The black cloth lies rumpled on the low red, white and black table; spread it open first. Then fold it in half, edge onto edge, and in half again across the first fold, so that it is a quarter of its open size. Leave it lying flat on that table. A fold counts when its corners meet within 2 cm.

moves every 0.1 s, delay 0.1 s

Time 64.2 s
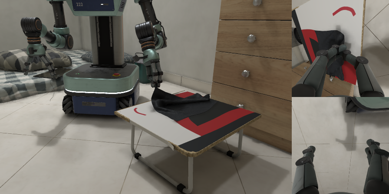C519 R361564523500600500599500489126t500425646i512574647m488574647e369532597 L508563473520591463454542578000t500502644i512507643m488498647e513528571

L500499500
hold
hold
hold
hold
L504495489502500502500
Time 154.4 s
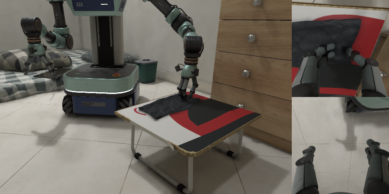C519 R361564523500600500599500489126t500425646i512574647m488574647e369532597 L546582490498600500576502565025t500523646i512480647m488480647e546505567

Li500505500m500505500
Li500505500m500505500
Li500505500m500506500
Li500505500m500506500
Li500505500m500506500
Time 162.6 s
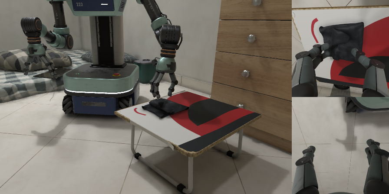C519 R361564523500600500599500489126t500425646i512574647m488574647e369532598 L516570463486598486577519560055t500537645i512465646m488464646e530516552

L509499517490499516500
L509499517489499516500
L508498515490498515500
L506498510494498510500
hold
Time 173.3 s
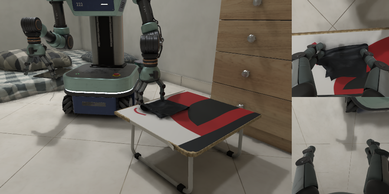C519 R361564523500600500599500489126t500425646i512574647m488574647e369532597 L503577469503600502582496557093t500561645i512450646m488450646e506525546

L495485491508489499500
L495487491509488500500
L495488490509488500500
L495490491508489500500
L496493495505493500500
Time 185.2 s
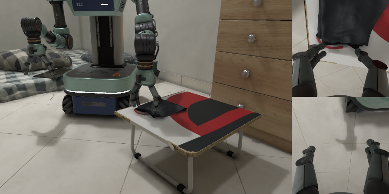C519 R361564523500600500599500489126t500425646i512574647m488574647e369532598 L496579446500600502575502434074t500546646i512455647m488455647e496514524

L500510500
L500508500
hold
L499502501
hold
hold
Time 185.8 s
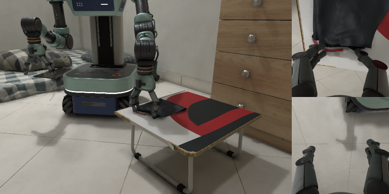C519 R361564523500600500599500489126t500425646i512574647m488574647e369532598 L496582446500600502574501433073t500546645i512455646m488455647e495514524

Li500488500m500488500
hold
Lm500488500
Li500491500m500492500
hold
hold
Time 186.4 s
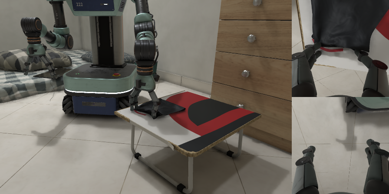C519 R361564523500600500599500489126t500425646i512574647m488574647e369532598 L496582446500600502575501433088t500546645i512441647m488440647e495514524

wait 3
Li500494500m500493500
hold
Li500494500
Li500496500
hold
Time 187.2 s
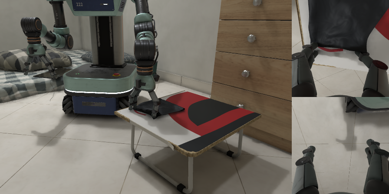C519 R361564523500600500599500489126t500425646i512574647m488574647e369532598 L496582446500600501575501433096t500546645i512433647m488433647e495514524

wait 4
L499498501
L498493500
L494481496
L491472493
L494479495
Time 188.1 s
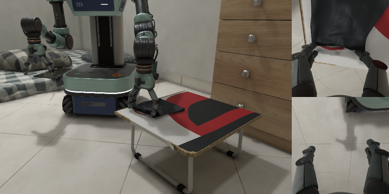C519 R361564523500600500599500489126t500425646i512574647m488574647e369532598 L494577445500600502574502433096t500546646i512433647m488433647e494513522

L498492499
hold
L500499500
L500498500500499500500t500508500i500503500m500503500
L499494503500492500500i500511500m500511500
L498489506499486499500i500511500m500511500
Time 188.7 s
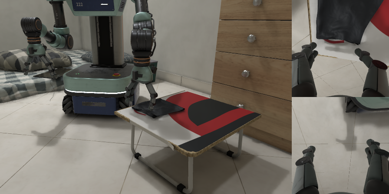C519 R361564523500600500599500489126t500425646i512574647m488574647e369532598 L493573444499600502576502435098t500550646i512434647m488434647e494513522

L499490510499483499500i500510500m500511500
L501492512499482500500i500509500m500509500
L503496516500481500500t500501500i500504500m500504500
L504498517500482500500t500505500i500504500m500504500
L504499518500482500500t500496500i500504500m500504500
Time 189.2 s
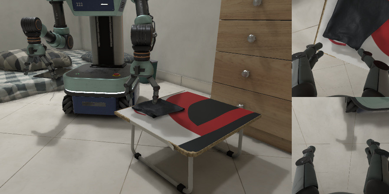C519 R361564523500600500599500489126t500425646i512574647m488574647e369532598 L494570449500600501591500459089t500554646i512448647m488448647e496517528

L505500518499482500500t500498500i500502500m500502500
L505500518499482500500t500493500i500503500m500503500
L505500518500482499500t500486500i500510500m500510500
L505499517500483499500t500498500i500501500m500501500
L505500518499483500500t500503500i500497500m500497500
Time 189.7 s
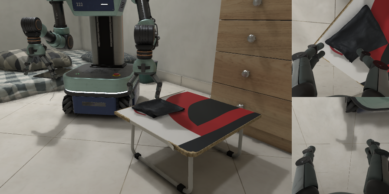C519 R361564523500600500599500489126t500425646i512574647m488574647e369532598 L496570459501600500600499494073t500546646i512455647m488455647e501523539

L505500518499482500500
L504500517500482500500
L504499518500482500500
L504499518499482500500
L505500518499482500500
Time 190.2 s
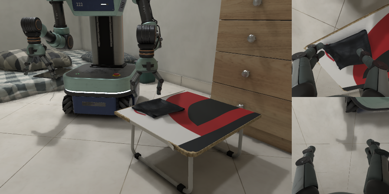C519 R361564523500600500599500489126t500425646i512574647m488574647e369532598 L498570468501600499597499523084t500551646i512450647m488451647e505525546

L505500516500484500500
L503499510500490500500
hold
hold
hold
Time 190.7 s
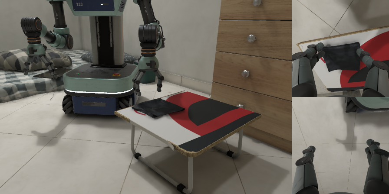C519 R361564523500600500599500489126t500425646i512574647m488574647e369532597 L500570474501600498590499545084t500551646i512450647m488451647e509526552

L497500497500498500500t500490500i500507500m500507500
L493501493501496500500t500486500i500511500m500511500
L492502491501496500500i500511500m500511500
L492502491500496500500i500511500m500511500
L493502492500496500500t500493500i500512500m500511500
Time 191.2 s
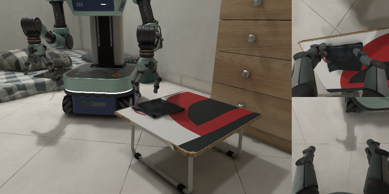C519 R361564523500600500599500489126t500425646i512574647m488574647e369532597 L498571471501600499588499548063t500540646i512459647m488459647e505526549

L493501491500495500500t500496500i500505500m500505500
L493501491501495500500t500495500i500506500m500505500
L493501491501496500500t500497499i500503499m500503499
L493501491500496500500t500492498i500507498m500507498
L492501491500496500500t500497499i500503499m500503499
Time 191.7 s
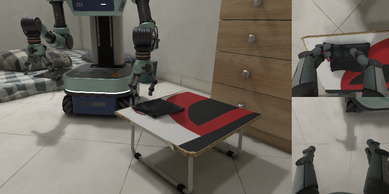C519 R361564523500600500599500489126t500425646i512574647m488574647e369532598 L494573466501600501583498556045t500532645i512470647m488470647e499525543

L492501492500496500500t500493499i500505499m500505499
L493502492500496500500t500502501i500498501m500498501
L493502491501495500500
L493503491501495500500
L493505492500496500500
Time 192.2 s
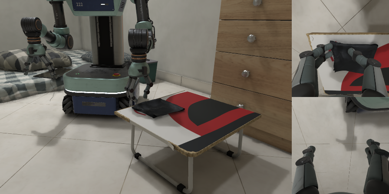C519 R361564523500600500599500489126t500425646i512574647m488574647e369532598 L491574462501600502579498562040t500529645i512472646m488472646e495524540

L496508495500498500500
L498510497
L499513499
L500512501
L500510501
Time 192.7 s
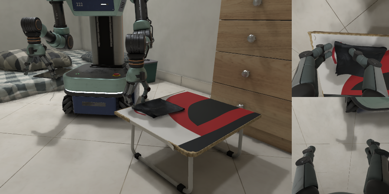C519 R361564523500600500599500489126t500425646i512574647m488574647e369532598 L488580459501600503576497565042t500531645i512471647m488471647e493523537

L500505501
hold
hold
L500500500
L500500501499500501500
L499499502498506503500
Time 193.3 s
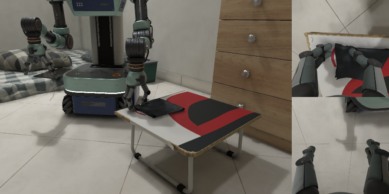C519 R361564523500600500599500489126t500425646i512574647m488574647e369532598 L489582459501600502576497564042t500530645i512471647m488471647e493523537

L499499503497512504500
L499500503498510503500
hold
hold
L500500500
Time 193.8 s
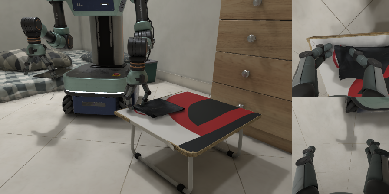C519 R361564523500600500599500489126t500425646i512574647m488574647e369532598 L488581460498600500583502555042t500531645i512471647m488471647e494524540

Li500509500
Li500509501
Li500509501
Li500510500
Li500511499
Li500512498
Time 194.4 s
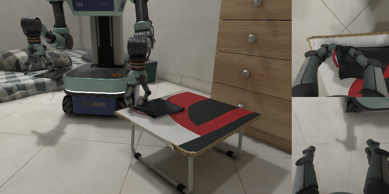C519 R361564523500600500599500489126t500425646i512574647m488574647e369532598 L488581460497600500583502555037t500531645i512483647m488471647e494524539

Li500509498
hold
hold
hold
Li500506496
Li500509494
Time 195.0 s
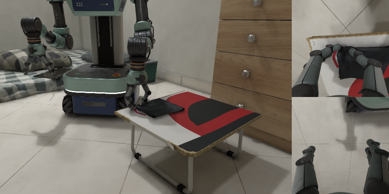C519 R361564523500600500599500489126t500425646i512574647m488574647e369532598 L488581460497600500583502555031t500531645i512494645m488471647e494524539

Li500509494
Li500506495
hold
hold
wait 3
L500496500
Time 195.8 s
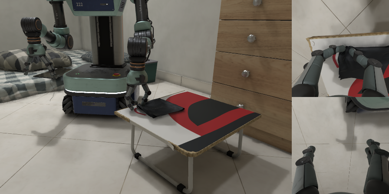C519 R361564523500600500599500489126t500425646i512574647m488574647e369532598 L488581460497600500583502555026t500531645i512503638m488471647e494524539

L500490500
L499482499
L497479497
L497485497
hold
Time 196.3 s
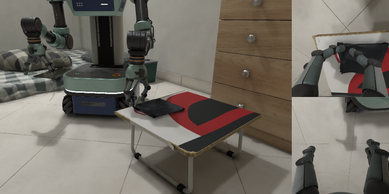C519 R361564523500600500599500489126t500425646i512574647m488574647e369532598 L487574459497600500583503555027t500531645i512503637m488471647e494524538

hold
hold
Lt500490500i500484508m500492500
hold
Li500485506m500493500
Li500487503
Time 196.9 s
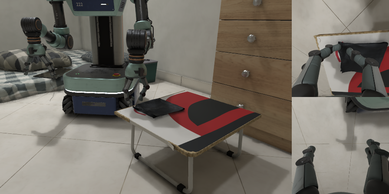C519 R361564523500600500599500489126t500425646i512574647m488574647e369532598 L487574459497600500583502555028t500522646i512489645m488464647e494524538

Li500488502
Li500487501
Li500488501
Li500488500
Li500490500
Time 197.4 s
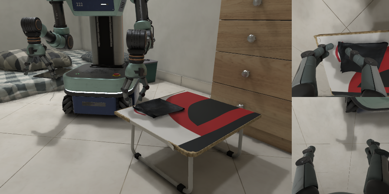C519 R361564523500600500599500489126t500425646i512574647m488574647e369532598 L487574459497600500583502555036t500521645i512472647m488463647e494524538

hold
Li500497500
hold
L500500501
L503505503500497500500
L506510506500495500500
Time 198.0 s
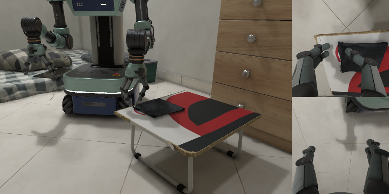C519 R361564523500600500599500489126t500425646i512574647m488574647e369532598 L487575459497600500583503555039t500521645i512466647m488463647e494524539

L507512507500494500500
L506512505499495500500
L503510502
L501508502
L500504501
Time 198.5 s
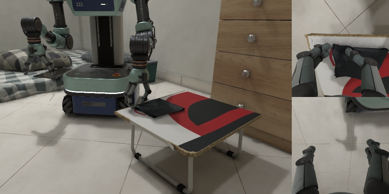C519 R361564523500600500599500489126t500425646i512574647m488574647e369532598 L490581461497600499579503562039t500521645i512466647m488463647e496525541

hold
hold
Li500510501
Li500514498
Li500515498
Li500515497
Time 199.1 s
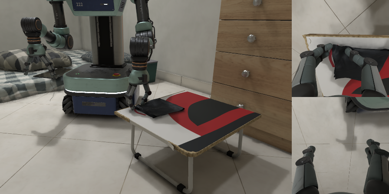C519 R361564523500600500599500489126t500425646i512574647m488574647e369532598 L490581462497600499579503562034t500520645i512476646m488463647e496525541

Li500513498
Li500512497
Li500512497
Li500512496
hold
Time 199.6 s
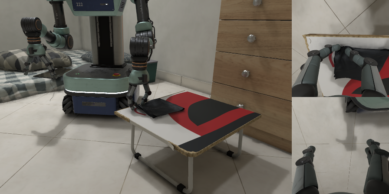C519 R361564523500600500599500489126t500425646i512574647m488574647e369532598 L490581462497600499579503562024t500520645i512496642m488463647e496525541

hold
hold
L499501501497500494500i500501500
L498501501493500488500
L497501502491500486500
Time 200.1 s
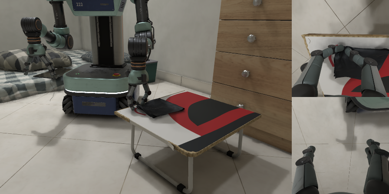C519 R361564523500600500599500489126t500425646i512574647m488574647e369532598 L490582462506600494579499562021t500520645i512500640m488463647e493526544

L498502502491500486500
L498501501492500487500
L498501501494500489500
L499501501496500493500
Lm500499500
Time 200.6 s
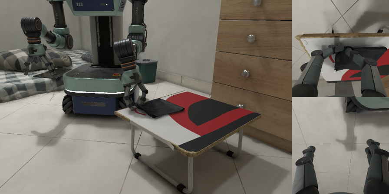C519 R361564523500600500599500489126t500425646i512574647m488574647e369532597 L489582462525595483578491562022t500521645i512501640m488463646e483529551

hold
Lm500498500
hold
L501501500m500497501
L501502500
Lm500496501
L500501501
L500495501
L500489500m500496501
L501485499498500496500m500499500
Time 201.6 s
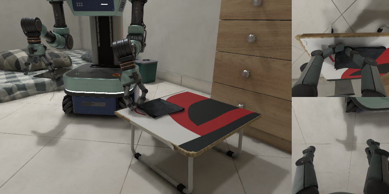C519 R361564523500600500599500489126t500425646i512574647m488574647e369532597 L489580462526595482578491562024t500521645i512501640m488459647e483529551

L501484498495500491500m500502500
L501486499493500489500m500503499
L501487499493500490500
L501492499496500494500
L500496499499500497500
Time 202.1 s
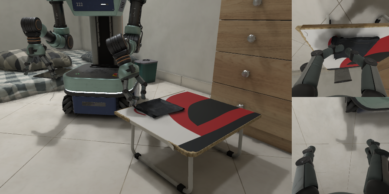C519 R361564523500600500599500489126t500425646i512574647m488574647e369532597 L490574461539588474576485563022t500521645i512501640m488462647e476530555

L500499500
hold
Li500489506
Li500486505
Li500487504
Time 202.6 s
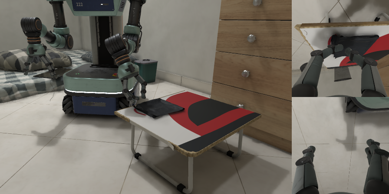C519 R361564523500600500599500489126t500425646i512574647m488574647e369532598 L490574461540588474576484563026t500521645i512493644m488462646e476530555

Li500489501
Li500488501
Li500488501
Li500487501
Li500490501
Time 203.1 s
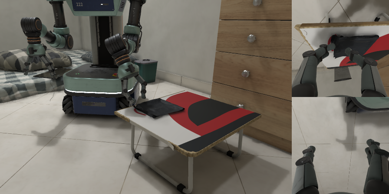C519 R361564523500600500599500489126t500425646i512574647m488574647e369532598 L490574461540588474576484563035t500521645i512476646m488462646e476530555

hold
hold
hold
L500501500503500506500
L501502499507500512500
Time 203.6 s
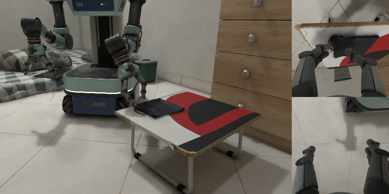C519 R361564523500600500599500489126t500425646i512574647m488574647e369532598 L490574461538589475576485563038t500521645i512470647m488462646e477529554

L502501499509500515500
L501501499509500515500
L501501499509500515500
L501502499509500515500
L501503499509500515500
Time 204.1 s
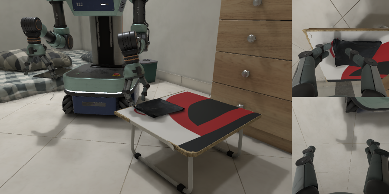C519 R361564523500600500599500489126t500425646i512574647m488574647e369532598 L490576461512599491579496562038t500521645i512470647m488462646e490527544

L501504499508500514500
L501506500506500510500
L501509500
L500511500
L500510500
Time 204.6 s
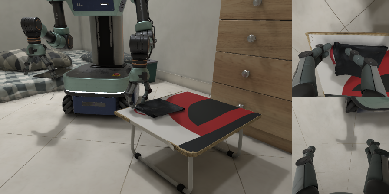C519 R361564523500600500599500489126t500425646i512574647m488574647e369532598 L490580460498600500579502562038t500521645i512470647m488462646e496524540

hold
L500501501
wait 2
Li500509500
Li500514498
Li500514498
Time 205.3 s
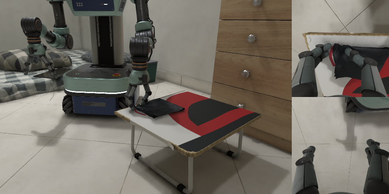C519 R361564523500600500599500489126t500425646i512574647m488574647e369532598 L490581460498600499579502562035t500520645i512473647m488462646e496524540

Li500513497
Li500512498
Li500512497
Li500512497
hold
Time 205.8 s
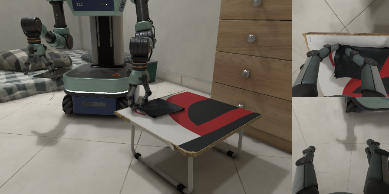C519 R361564523500600500599500489126t500425646i512574647m488574647e369532598 L490581460498600499579502562026t500520645i512493643m488462646e496524540

hold
hold
hold
Li500504497
Li500506496
Li500505496
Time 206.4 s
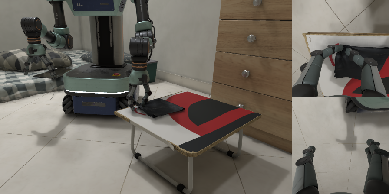C519 R361564523500600500599500489126t500425646i512574647m488574647e369532598 L490581460498600499579502562022t500520645i512501640m488462646e496524540

hold
hold
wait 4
L499501501496500495500
L498501501493500489500
L498501502491500486500
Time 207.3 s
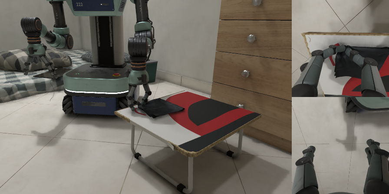C519 R361564523500600500599500489126t500425646i512574647m488574647e369532598 L490582460503600496579500561021t500521645i512503638m488462646e495525541

L498502502491500486500
L498502502491500488500
L499502501493500490500
L500502501496500494500
L500501501498500497500
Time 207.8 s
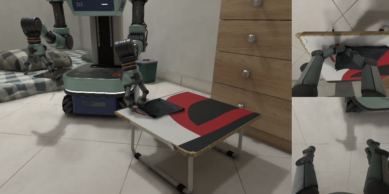C519 R361564523500600500599500489126t500425646i512574647m488574647e369532597 L490582461524595482578492562021t500521645i512503638m488462646e484529550

hold
hold
Lm500501501
hold
Lm500502501
hold
hold
Lm500501499
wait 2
Lm500499499
Lm500499500
